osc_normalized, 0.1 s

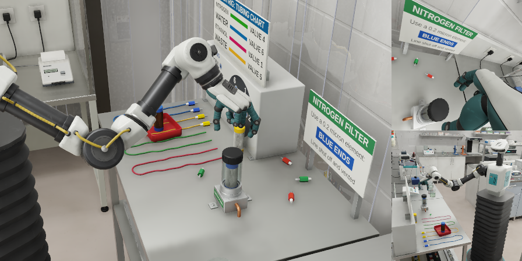R 482 -555 240, 0 0 -100, 44 -90 0, 73, tips 14 3 125, 24 91 126, 7 91 125, -10 40 66, -22 39 59. Base. Camera -372 -1217 865, 63 59 -51, 68 -73 0

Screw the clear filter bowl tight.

done
